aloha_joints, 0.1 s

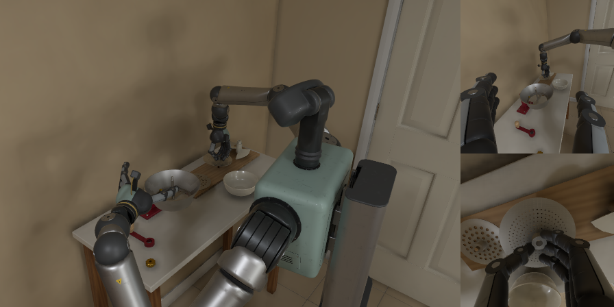R joints 106 52 -123 59 -76 19 -150, 587 -536 82, 1 0 -100, -40 -92 -1, 12, tips 0 -13 144, 23 14 146, 0 17 147, -23 9 144. L joints 19 44 18 132 -66 25 156, 450 138 378, 28 -96 -7, -94 -26 -21, 126, tips 0 76 145, 23 -74 147, 0 -74 147, -23 -74 147. Torso joints 721. Base. Camera -158 891 1010, 38 -78 -49, -89 -45 4
[0.337, 0.775, 0.312, 2.303, -1.160, 0.436, 2.716, 1.00, 0.000, 0.076, 0.145, 0.023, -0.074, 0.147, 0.000, -0.074, 0.147, -0.023, -0.074, 0.147, 1.844, 0.906, -2.155, 1.035, -1.326, 0.331, -2.611, 0.10, 0.000, -0.013, 0.144, 0.023, 0.014, 0.146, 0.000, 0.017, 0.147, -0.023, 0.009, 0.144, 0.721, 0.000, 0.000, 0.000]

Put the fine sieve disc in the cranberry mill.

[0.333, 0.775, 0.313, 2.302, -1.160, 0.437, 2.713, 1.00, 0.000, 0.076, 0.145, 0.023, -0.074, 0.147, 0.000, -0.074, 0.147, -0.023, -0.074, 0.147, 1.933, 0.909, -2.145, 1.175, -1.383, 0.311, -2.300, 0.00, 0.000, -0.006, 0.142, 0.023, 0.009, 0.145, 0.000, 0.007, 0.144, -0.023, 0.010, 0.145, 0.722, 0.000, 0.000, 0.000]
